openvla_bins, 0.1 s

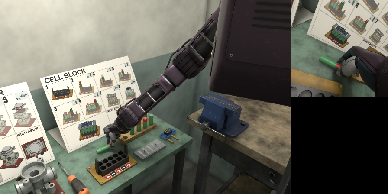R -138 186 917, -16 91 38, -49 -41 77, 6, tips 12 25 105, 13 51 106, 6 37 58, -9 34 52, -18 33 47. Camera 1415, 2 -88 -47

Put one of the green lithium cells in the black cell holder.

128 117 122 128 128 128 0 128 128 128 128 128 128 128 128 128 128 128 128 128 128 128
